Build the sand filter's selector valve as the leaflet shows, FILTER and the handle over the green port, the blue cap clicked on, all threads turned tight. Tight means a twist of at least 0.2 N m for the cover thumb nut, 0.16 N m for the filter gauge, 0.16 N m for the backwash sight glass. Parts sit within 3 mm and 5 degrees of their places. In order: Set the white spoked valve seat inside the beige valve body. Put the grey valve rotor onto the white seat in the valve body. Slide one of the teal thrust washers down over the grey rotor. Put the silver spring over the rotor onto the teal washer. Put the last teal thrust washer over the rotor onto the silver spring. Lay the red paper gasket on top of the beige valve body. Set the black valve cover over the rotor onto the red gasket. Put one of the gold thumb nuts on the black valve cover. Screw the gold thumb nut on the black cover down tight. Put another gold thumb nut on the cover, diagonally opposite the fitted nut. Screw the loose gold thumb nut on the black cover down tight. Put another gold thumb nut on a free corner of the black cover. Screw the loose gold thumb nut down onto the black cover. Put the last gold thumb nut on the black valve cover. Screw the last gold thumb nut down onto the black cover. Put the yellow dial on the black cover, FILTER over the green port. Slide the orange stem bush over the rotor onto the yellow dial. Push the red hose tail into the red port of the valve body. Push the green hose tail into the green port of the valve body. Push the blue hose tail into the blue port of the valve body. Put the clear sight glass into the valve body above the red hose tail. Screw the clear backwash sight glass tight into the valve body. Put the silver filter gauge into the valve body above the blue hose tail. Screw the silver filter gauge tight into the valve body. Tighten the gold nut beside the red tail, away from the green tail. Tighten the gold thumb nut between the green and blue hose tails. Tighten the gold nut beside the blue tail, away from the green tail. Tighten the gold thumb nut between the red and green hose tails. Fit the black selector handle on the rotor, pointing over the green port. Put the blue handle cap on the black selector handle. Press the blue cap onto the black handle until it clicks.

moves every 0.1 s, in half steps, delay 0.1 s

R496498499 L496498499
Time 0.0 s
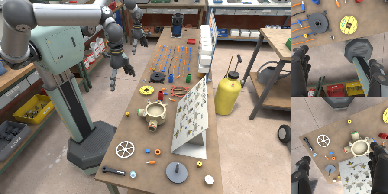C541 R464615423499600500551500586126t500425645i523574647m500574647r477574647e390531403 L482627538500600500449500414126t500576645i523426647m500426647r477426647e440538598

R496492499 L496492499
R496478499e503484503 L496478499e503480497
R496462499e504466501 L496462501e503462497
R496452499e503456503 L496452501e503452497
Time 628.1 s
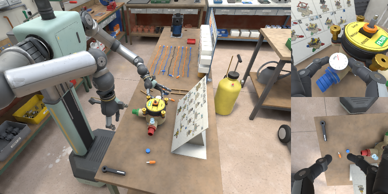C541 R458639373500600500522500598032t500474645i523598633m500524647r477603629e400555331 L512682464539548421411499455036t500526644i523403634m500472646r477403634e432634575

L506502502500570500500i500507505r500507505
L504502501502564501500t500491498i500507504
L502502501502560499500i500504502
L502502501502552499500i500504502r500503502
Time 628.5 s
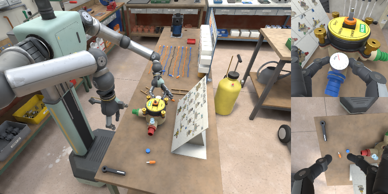C541 R458640373500600500522500598032t500474645i523598633m500524647r477603629e400555331 L512682464494547412400500507036t500527644i523411640m500473646r477410639e454623564

L502500501502544499500t500492498i500505503m500514496
L502498501502526499500t500497499i500502501m500506499r500501500
L501498502502510499500t500501500i500498499m500500501r500499499
L494502500501492498500i500497498m500499500
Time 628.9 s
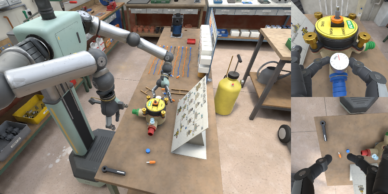C541 R458640373500600500522500598032t500474645i523598633m500524647r477603629e400555331 L513682464468547418407500537037t500528645i523415642m500474646r477413641e471610542

L490502499500474500500m500498500r500498499
L491500504500462500500t500500499
L495496505500460500500t500501500m500498500
L496498501500460500500e431544567
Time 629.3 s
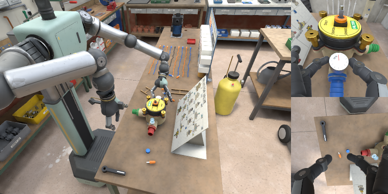C541 R458639373500600500522500598032t500474645i523598633m500524647r477603629e400555331 L512682464480547414403500522040t500529644i523413640m500471647r477411640e462619555

L493500496498454501500
L491498496498440501500t500502500i500497498r500498498
L488496497498428501500t500501501i500485489m500501500r500487489
L488494499498430501500t500498501m500504500
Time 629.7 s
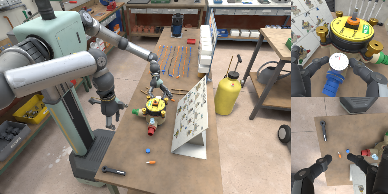C541 R458640373500600500522500598032t500474645i523598633m500524647r477603629e400555331 L512683464511548413401499487042t500530644i523412640m500470647r477411640e444630569

L490496499499440502500t500498500i500489492m500504499r500490492
L494500498500460500500t500494499i500499499m500510498r500499500
Lt500491498i500506505m500516496r500504503
L501502498499522498500t500491497i500506505m500517495r500506505
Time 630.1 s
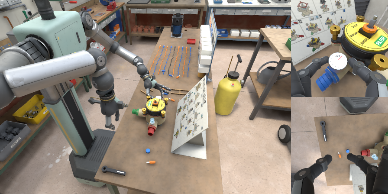C541 R458639373500600500522500598032t500474645i523598633m500524647r477603629e400555331 L511682465546548425415498447040t500528645i523398630m500470647r477399630e426638573

L504504501501562498500t500490497i500506505m500518495r500506505e587456490
L507502504501580498500i500506505r500507505
L505502503502574499500t500491498i500507505
L504502501502564499500i500506504r500507504
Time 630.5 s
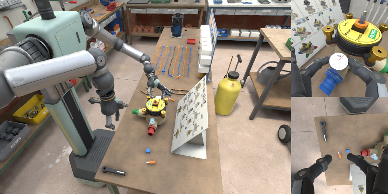C541 R458639374500600500522500598032t500474645i523598633m500524647r477603629e400555331 L512682465518547414402500479036t500526644i523406636m500473646r477405636e440631571

L504502499502558499500r500507504
L504502501502554499500i500504502m500516496r500507504
L502502501502546501500i500504502r500507504
L502500501502536499500t500493499i500502501m500510498r500503502
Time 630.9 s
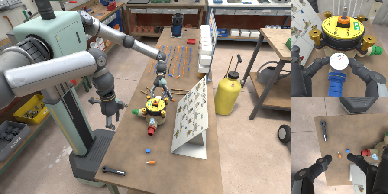C541 R458639373500600500522500598032t500474645i523598633m500524647r477603629e400555331 L512682464481547414402501522036t500527644i523412640m500473646r477414641e462619555

L503498503503520497500t500499500i500498499m500503500r500498499
Lt500501500m500499500r500495497
hold
Lt500500499m500498500
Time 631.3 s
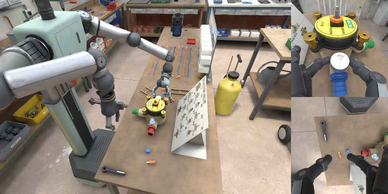C541 R458640373500600500522500598032t500474645i523598633m500524647r477603629e400555331 L513682464467547418407501538038t500529645i523412641m500473646r477415642e472610539

hold
Lt500501500m500498500
L492500498499496502500t500501500m500499500
L488500497499484502500e468534558
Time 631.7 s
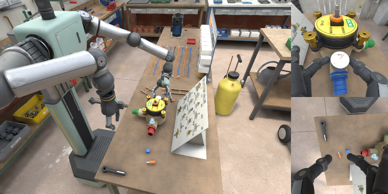C541 R458639373500600500522500598032t500474645i523598633m500524647r477603629e400555331 L513682464467548418407501538041t500530645i523412640m500472646r477412640e472610539

L490500499498470499500
L493496504498464499500i500497498r500497498
L493494504500462500500t500501500i500491494m500499500r500491494
L494496500500462500500i500490493r500490494
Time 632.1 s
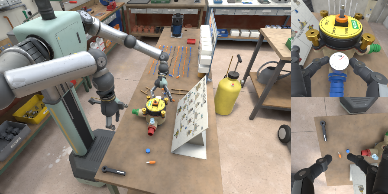C541 R458639373500600500522500598032t500474645i523598633m500524647r477603629e400555331 L512683464482547414402500521042t500531645i523411640m500471646r477412640e461620555

L492500498498456501500r500492495
L490500497498442501500
L490498499498430501500i500495495r500495495
L490494499498432501500t500496500m500503500
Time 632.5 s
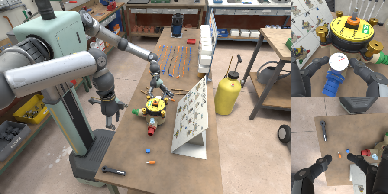C541 R458640373500600500522500598032t500474645i523598633m500524647r477603629e400555331 L512683464511548413401499487044t500531645i523402633m500470646r477402633e443631568

L490496497498440501500m500505500
L493498496499460502500t500498500m500504500r500497497
L494502498500482500500t500496499i500498498m500509498r500498499
L501502498501518498500t500493498i500501501m500515496r500502501
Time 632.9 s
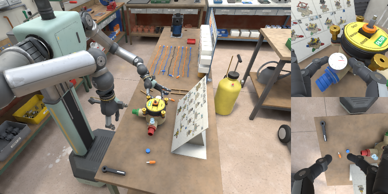C541 R458639373500600500522500598032t500474645i523598633m500524647r477603629e400555331 L511682465545548425415498448041t500529645i523402633m500470647r477402633e425639572

L504504501501558496500t500492497i500504503m500516495r500505504e582460494
L505502503501578498500t500490498i500505504m500518496r500506505
L505502503500574500500t500491498i500506504m500517496r500507505
L503502503500564500500i500506504m500516496r500506504
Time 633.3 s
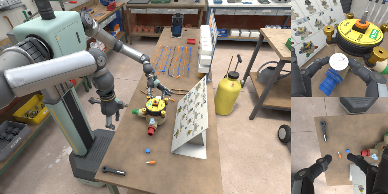C541 R458639374500600500522500598032t500474645i523598633m500524647r477603629e400555331 L512682464520547414403500477036t500527644i523406636m500473646r477405635e438633570

L502502501502560499500m500515496
L502502501502554499500i500505503
L501500502502546499500
L503498503502532499500t500495499i500502501m500509498r500497498
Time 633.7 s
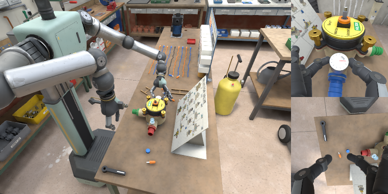C541 R458639373500600500522500598032t500474645i523598633m500524647r477603629e400555331 L512682464481546413402501521036t500527644i523412640m500473646r477415642e461620554

L503498505502516499500t500499500i500498499m500501500r500498499
L497500503502500499500t500500499i500497498m500499500
L491502502500480500500t500499499r500498499e461536562
L491502502500466500500t500500499m500498500
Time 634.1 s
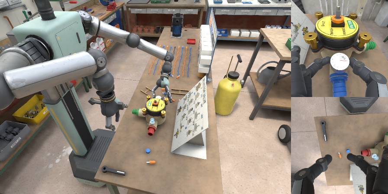C541 R458640373500600500522500598032t500474645i523598633m500524647r477603629e400555331 L513682464470547417406501534038t500529645i523412640m500473646r477415642e470613543

L493498502500460500500t500501500
L494496500500460500500t500503501i500498499m500499500r500498499
L494498498498458499500t500502500
L492498498498444499500e408548561
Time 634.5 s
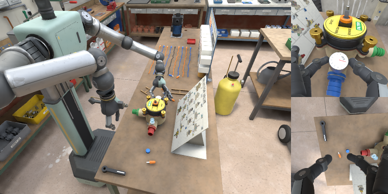C541 R458639374500600500522500598032t500474645i523598633m500524647r477603629e400555331 L512683464492548413400500509041t500529644i523411639m500470646r477414642e454625561

L490498497498430501500t500501500i500497498r500495497e392550559
L488494499498430501500t500498501i500488490m500503500r500484487
L490494499498438501500t500499500i500489491r500485488
L492496498498454501500t500495499i500495496m500509498r500491492
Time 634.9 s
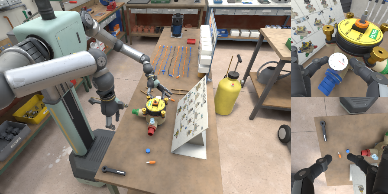C541 R458639373500600500522500598032t500474645i523598633m500524647r477603629e400555331 L512682464531548418406499465043t500530644i523406637m500469647r477409639e433635572

L497500497499476502500t500492498i500505503m500515496r500504503
L501502498501510498500t500491498i500506505m500518495r500506505
L502502501501550496500t500491498i500506505m500518495r500506505
L503504503501576498500i500507504r500507505
